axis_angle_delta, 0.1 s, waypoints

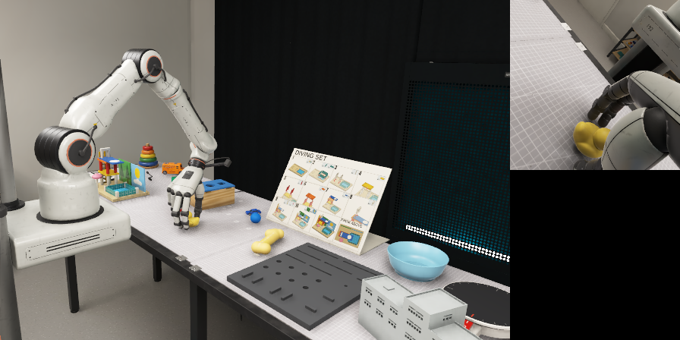R 501 70 23, -1 0 -100, -91 -40 1, 68, tips 22 22 177, 34 111 178, 9 111 178, -14 57 94, -30 55 85. Base. Camera -312 -1126 587, 67 70 -25, 73 -68 3

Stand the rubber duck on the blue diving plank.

position: 0.0 0.0 0.0; rotation: 0.71 -0.68 0.19 0.1; gripper: 4.4; thumb: 0.0 1.4 0.0; index: 0.0 -1.3 0.0; middle: 0.0 -1.3 0.0; ring: 0.0 0.0 -0.1; little: 0.0 0.1 -0.1
base: 0.0 0.0 0.0
